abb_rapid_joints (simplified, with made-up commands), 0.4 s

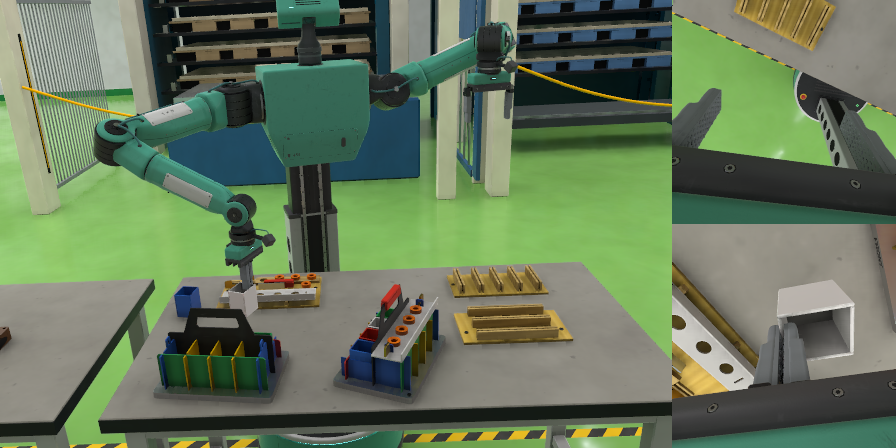R joints 84 57 -117 117 -110 63 13, 457 -287 132, 0 -1 -100, 79 -61 1, 2. L joints 14 109 2 125 115 -93 34, 376 438 501, 0 0 -100, 0 -100 0, 110. Torso joints 839. Base. Camera 1919 -369 815, -92 21 -34, 24 97 -5
T_ROB_R: MoveAbsJ [83.6,56.9,-117.2,116.8,-109.8,63.3,13.4], v10, fine, tool0;
T_ROB_R: g_MoveTo 1.9;
T_ROB_L: MoveAbsJ [14.5,109.3,2.3,125.1,115.3,-92.8,33.7], v10, fine, tool0;
T_ROB_L: g_MoveTo 110.0;
Set_torso [839.1];
Set_base [0.0,0.0,0.0];

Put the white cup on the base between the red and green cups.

T_ROB_R: MoveAbsJ [88.9,54.0,-114.1,105.5,-98.0,67.1,-7.0], v300, fine, tool0;
T_ROB_R: g_MoveTo 0.0;
T_ROB_L: MoveAbsJ [14.4,109.3,2.3,125.1,115.3,-92.7,33.7], v10, fine, tool0;
